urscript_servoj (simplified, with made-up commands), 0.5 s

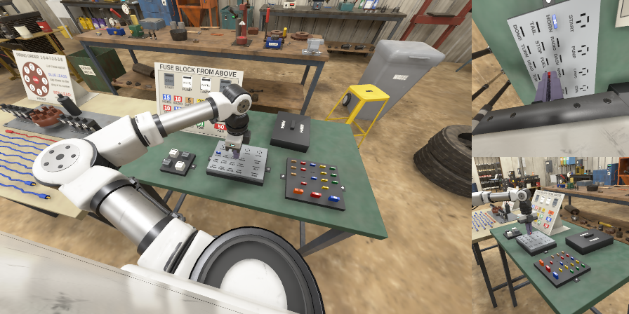R joints -78 100 82 124 77 91 45, 621 103 94, 0 0 -100, 100 -1 0, 4. Torso joints 636. Base. Camera 245 18 542, 62 15 -77, 23 -97 0
servoj([-1.3667, 1.7419, 1.4307, 2.1575, 1.3510, 1.5866, 0.7779])
rq_move(246)
set_torso([0.636])
set_base([0.000, 0.000, 0.0000])

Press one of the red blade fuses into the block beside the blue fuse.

servoj([-1.5080, 1.6943, 1.4816, 2.0783, 1.4227, 1.5868, 1.0048])
rq_move(255)
set_base([0.000, 0.000, 0.0001])
